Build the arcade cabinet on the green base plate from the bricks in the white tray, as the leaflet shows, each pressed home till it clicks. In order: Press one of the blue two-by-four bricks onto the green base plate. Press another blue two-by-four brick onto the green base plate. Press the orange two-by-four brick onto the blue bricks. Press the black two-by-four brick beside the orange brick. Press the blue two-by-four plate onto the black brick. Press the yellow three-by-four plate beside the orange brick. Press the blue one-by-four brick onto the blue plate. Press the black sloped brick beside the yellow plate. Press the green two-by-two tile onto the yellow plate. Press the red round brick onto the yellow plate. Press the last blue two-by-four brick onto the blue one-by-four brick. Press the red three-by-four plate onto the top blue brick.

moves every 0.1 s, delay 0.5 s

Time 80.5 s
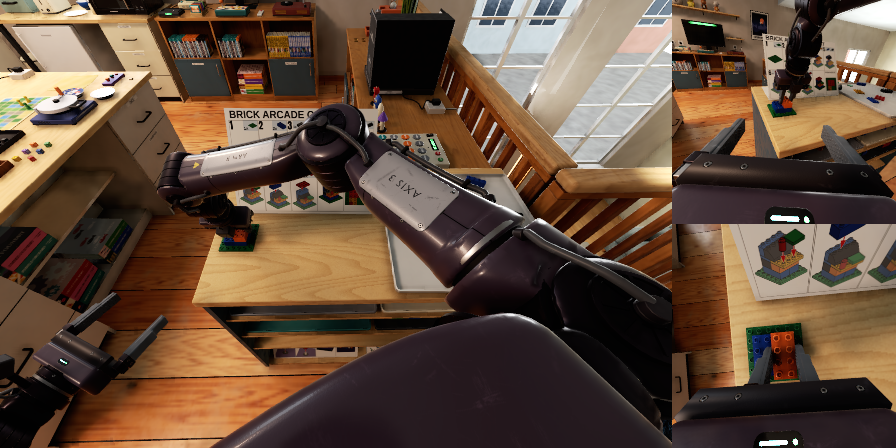C551 R434644360499593538600500501030e502552324 L407621295535519592594500465110e384557174 E469551

hold
hold
R503487500
R508475500
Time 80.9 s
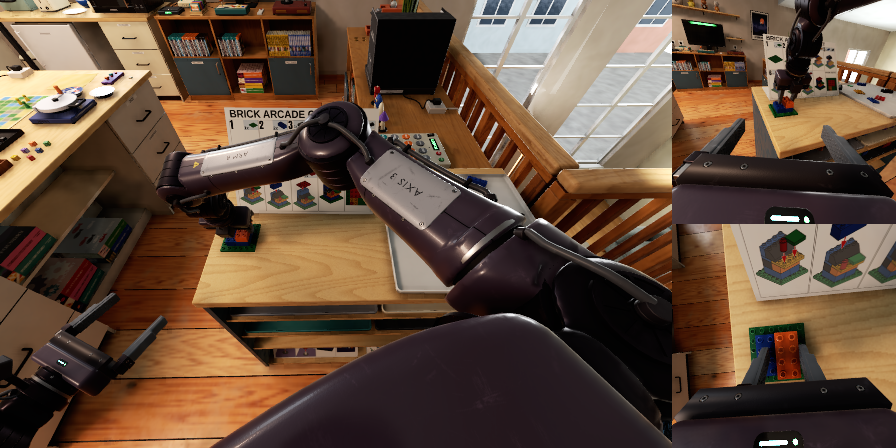C551 R434644359499593538600500501041e503551323 L407621294535519592594500465110e385556172 E469551

R523474501501502500500
R540481503501503500537
R550489505501503500500e541485519
R554495505501503500500
R554499504500503500500
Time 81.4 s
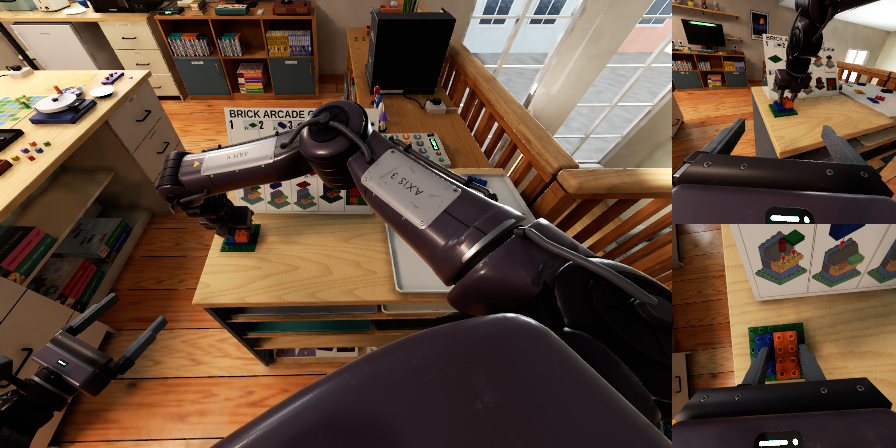C551 R435642359499593538600500501041e504550324 L408621294535519592594500465110e385556172 E469551

R554500504500503500500
R554501504501503500500
R554501504501503500500
R554501504501503499500e544496501
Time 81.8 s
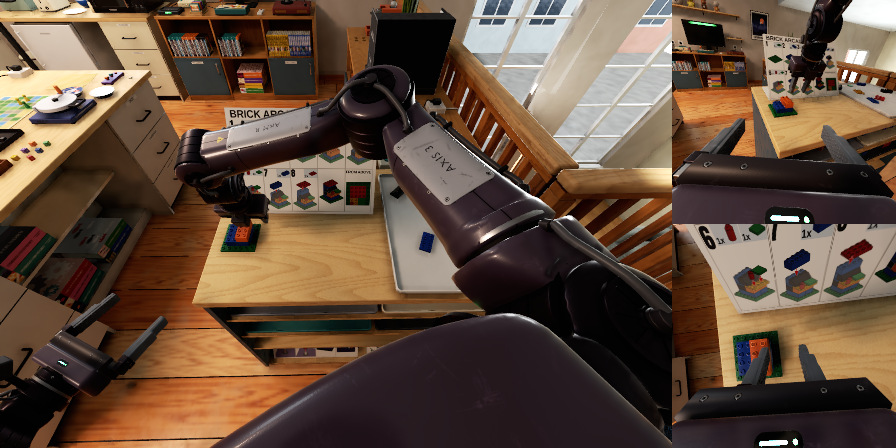C551 R450634361501592539600501497045e518542332 L408621294535519592594500465110e385556172 E469551

R554501504501503499500e543497498
R553500505501503500500e545500495
R554501505501503500500e548501491
R554501504501503499500
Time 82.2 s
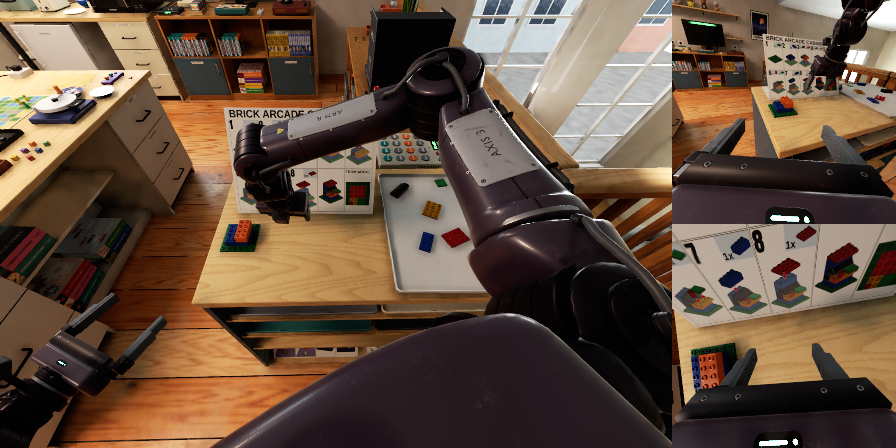C551 R473634363502592540600501493078e539540337 L407621294535519592594500465110e384556172 E469551

R554501504501503499500
R554500504
R554501504501503500500
R553501504501503500500
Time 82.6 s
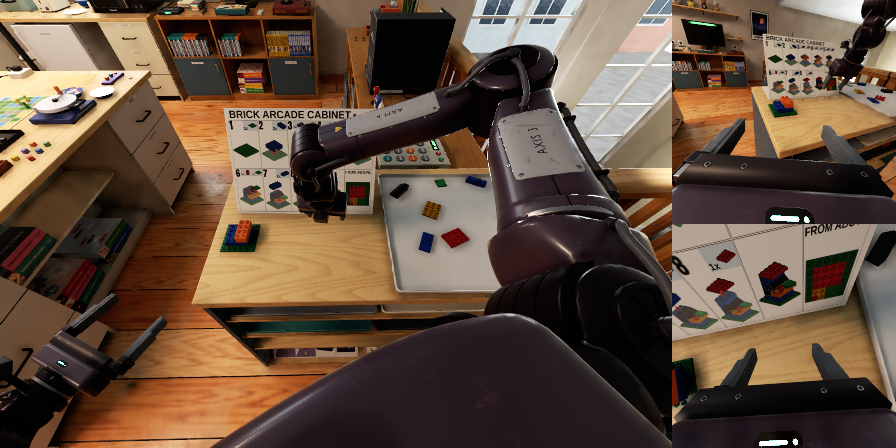C551 R496634365504591542599501488078e560540337 L407621294535519592594500465110e384556172 E469551

R554501504501503499500
R554500504501503499500
R553500504501503499500
R553500504501503500500
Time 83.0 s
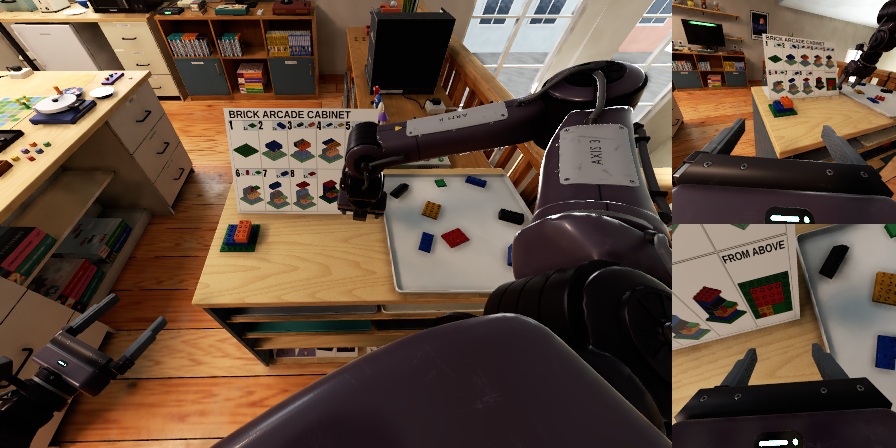C551 R520635368506590543599501485078e583542329 L407621294535519592594500465110e384556172 E469551

R554501504501503500500
R554501504502503499500
R554501504502503499500
R553500504501503499500e512513466
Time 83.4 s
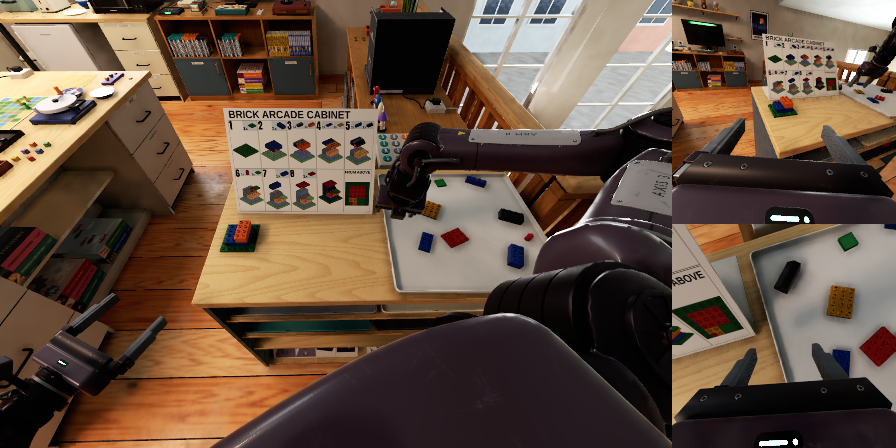C551 R543635370508590543598500480078e603549314 L407621294535519592594500465110e384556172 E469551

R553500504501503500500e508513469
R552500503501503500500e506507474
R553500503501503499500e504505479
R553500504501503499500e503504483
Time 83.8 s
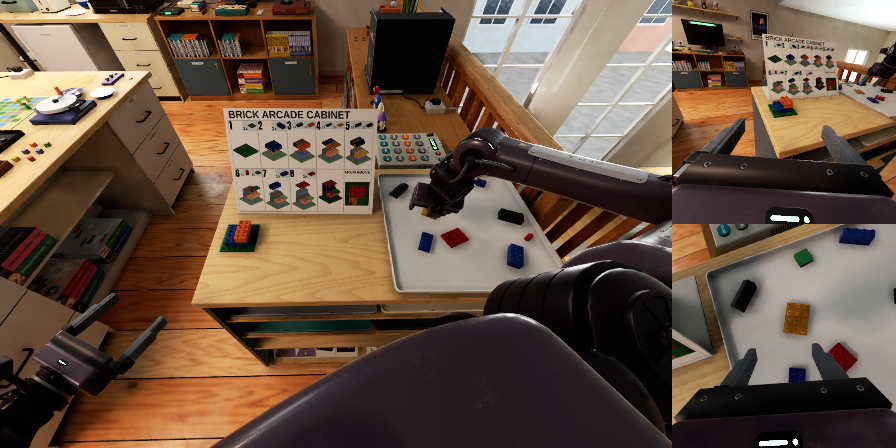C551 R567636373511589545597501476078e615557295 L407621294535519592594500465110e383556173 E469551

R553500503501503499500e502503486
R553501503502503499500e501500490
R552501504502503500500e501500493
R548503503501503500500e500500499
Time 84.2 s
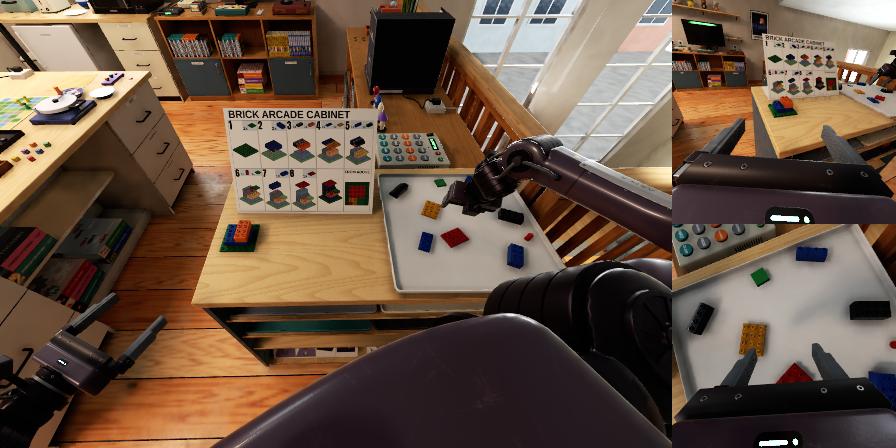C551 R590636375513588545596501472078e620562281 L407621295535519592594500465110e383556173 E469551

R541505502501503499500e500499501
R529508501e500499502
R516510500e499502505
R507506500e499502504
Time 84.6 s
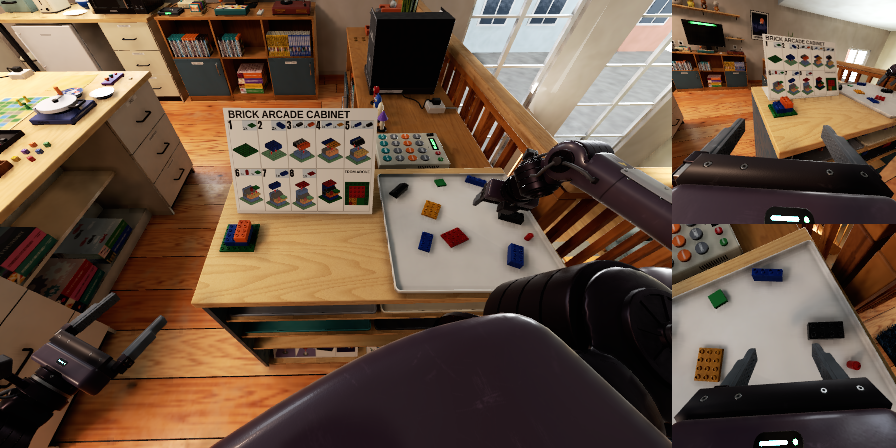C551 R614637378516587546595500468078e621563274 L407621295535519592594500465110e383556173 E469551

Re500500501
hold
hold
hold
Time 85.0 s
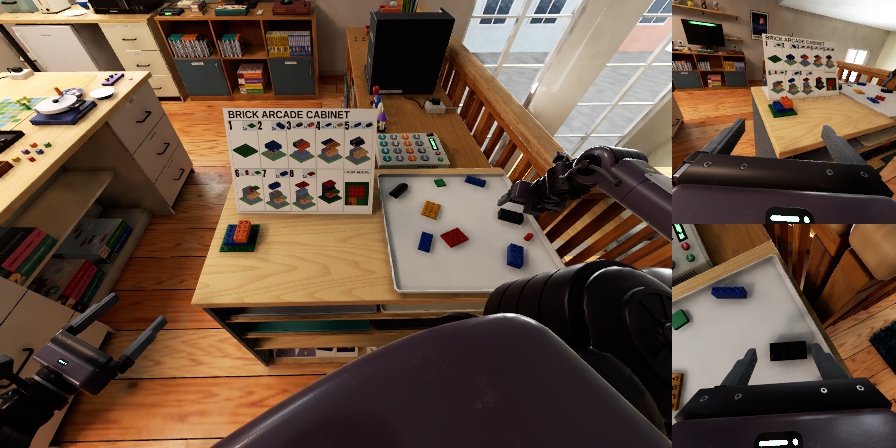C551 R632640379517587546593500464078e620563274 L407621295535519592594500465110e383557173 E469551

hold
R499499498
R497499498
hold
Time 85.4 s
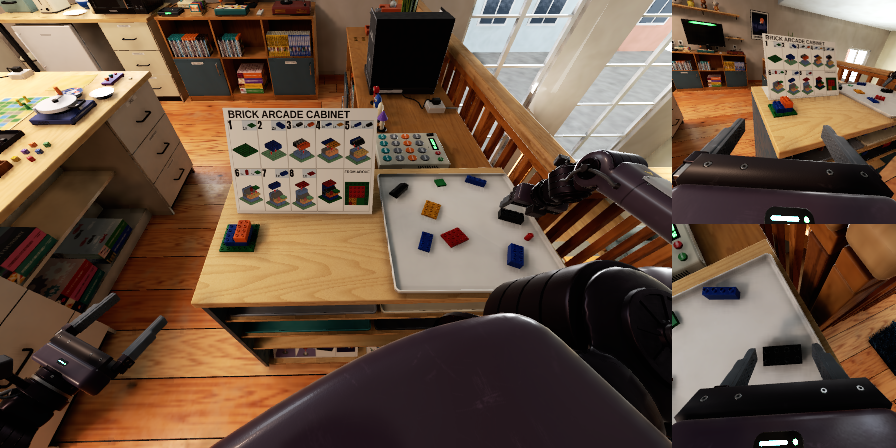C551 R634642380518587546593500464078e620563275 L407621295535519592594500465110e383556173 E469551

hold
hold
R499508500500501500500
R499516500
R499516501
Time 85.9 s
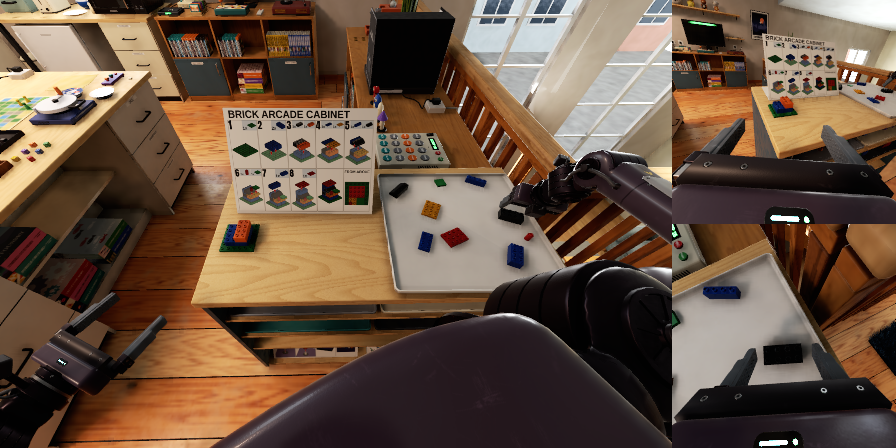C551 R633642379518587546593500464078e620563274 L407621295535519592594500465110e383556173 E469551

R498512500501500500500
R499506499
hold
hold
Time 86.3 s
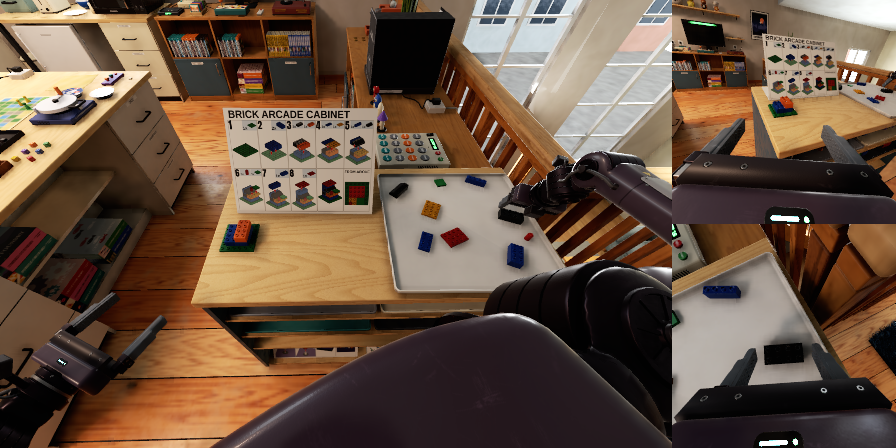C551 R633643380518587546593500464078e620563275 L407621295535519592594500465110e383556173 E469551

R500499499500500500460
R500499499500500500460
R499499499500500500460
hold
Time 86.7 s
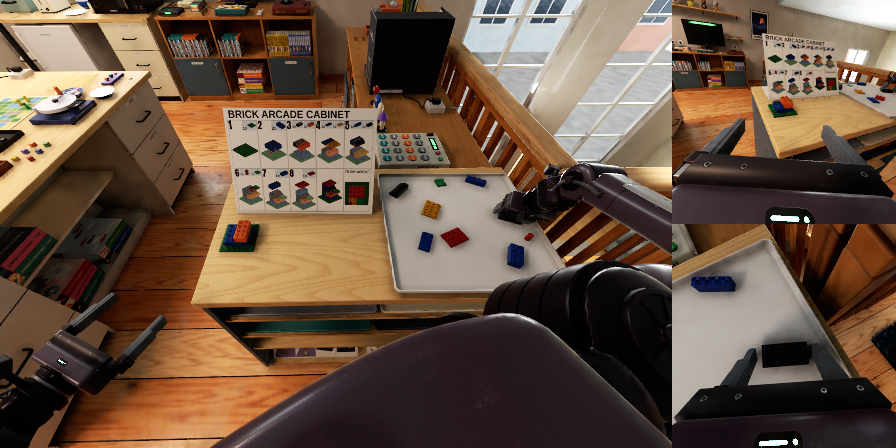C551 R633649380518587547593500463078e620563277 L407621295535519592594500465110e383556172 E469551

R500499498500500500460
R500499498500500500490
R500499499500500500490
R500499499500500500490
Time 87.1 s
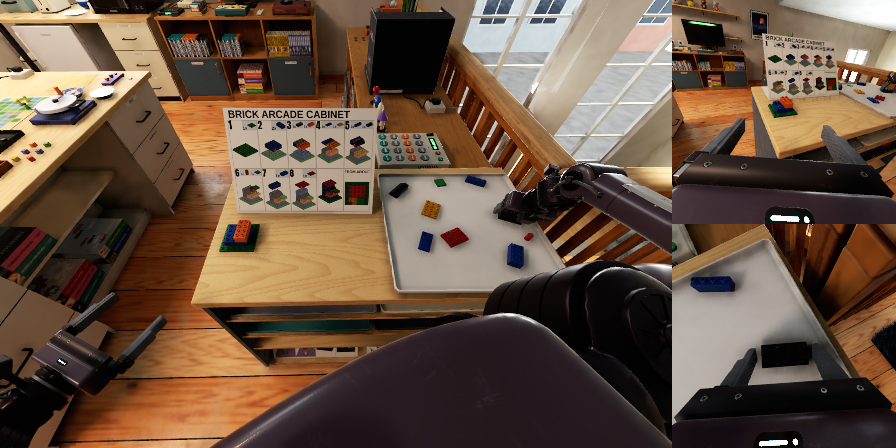C551 R633649380518587547593500463078e620563277 L407621295535519592594500465110e383556173 E469551

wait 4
R499486499
R496474499500498500500e501501492
R482470497500493500500
R467472497500489500500
R455480496500487500500
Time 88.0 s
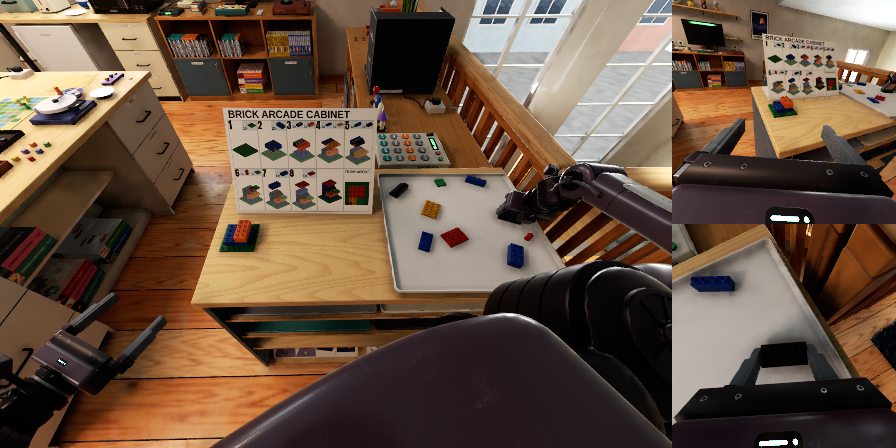C551 R633649380518587546593500463062e620563277 L407621295535519592594500465110e383556173 E469551

R448488497500486500500e500502497
R447494496500485500500
R447496496500486500500
R446497495500486501500e500499505
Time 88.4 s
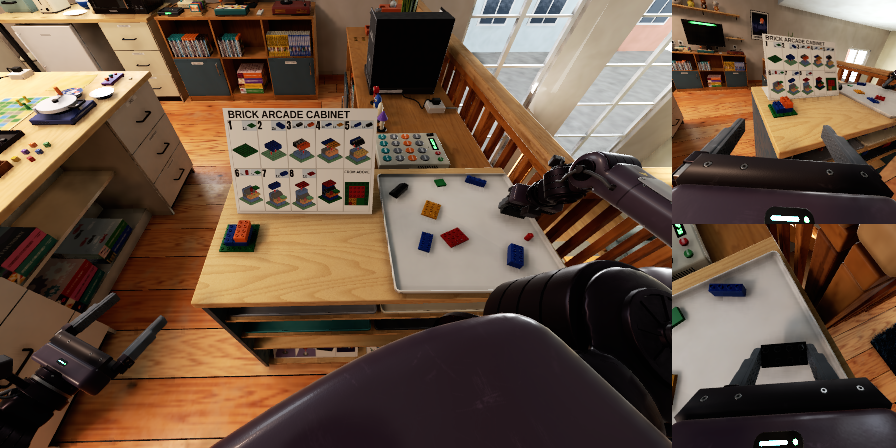C551 R629641380516587547595500468062e620563274 L407621295535519592594500465110e383556173 E469551

R446498495500486501500e499500509
R446497495500486500500e499497513
R446497495500486500500e498497516
R446498495500485500500e497497519
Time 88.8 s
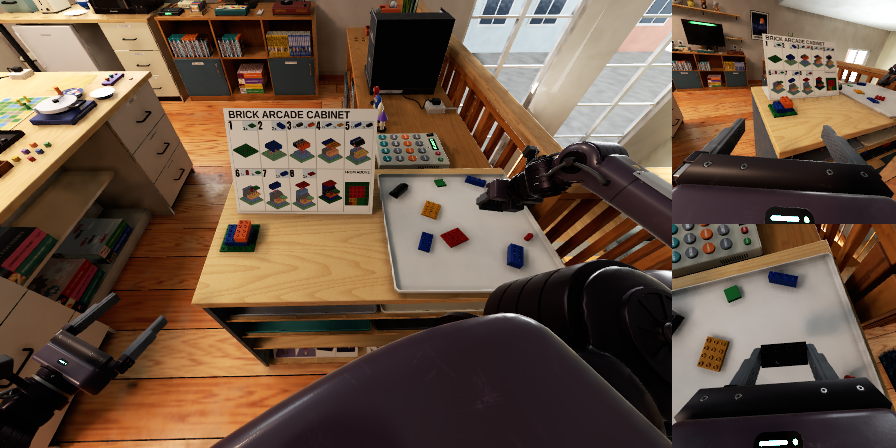C551 R608635378506587550599500489062e621563272 L407621295535519592594500465110e383557173 E469551

R446497496500485501500e496496522
R446497495500486501500
R447497495500486500500
R447498494500486500500
